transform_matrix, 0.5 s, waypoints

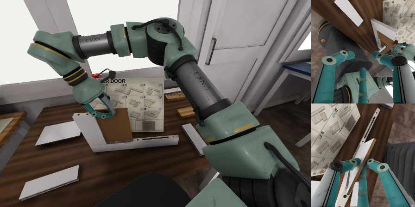R 458 -77 244, -17 -33 -93, -88 48 -1, 1, tips 0 -15 146, 4 1 145, -5 2 145. L 386 262 340, 0 -57 -82, 89 -37 26, 46, tips 0 31 146, 26 -15 146, -27 -16 146. Base. Head -33 38. Camera 98 -45 544, 66 -43 -62, -54 -84 0
right matrix: -0.446 -0.879 -0.170 0.458 -0.815 0.477 -0.329 -0.077 0.370 -0.008 -0.929 0.244; gripper: 0.001; thumb: 0.000 -0.015 0.146; index: 0.004 0.001 0.145; middle: -0.005 0.002 0.145
left matrix: 0.452 0.892 -0.001 0.386 0.730 -0.370 -0.574 0.262 -0.513 0.258 -0.819 0.340; gripper: 0.046; thumb: 0.000 0.031 0.146; index: 0.026 -0.015 0.146; middle: -0.027 -0.016 0.146
base: 0.000 0.000 0.000
head: -0.575 0.663

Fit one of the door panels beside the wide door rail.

right matrix: -0.438 -0.882 -0.173 0.457 -0.815 0.471 -0.337 -0.077 0.378 -0.007 -0.926 0.239; gripper: 0.022; thumb: 0.000 0.008 0.133; index: -0.022 -0.013 0.122; middle: 0.020 -0.011 0.124
left matrix: 0.452 0.892 -0.001 0.386 0.731 -0.370 -0.573 0.262 -0.512 0.258 -0.819 0.340; middle: -0.026 -0.016 0.147
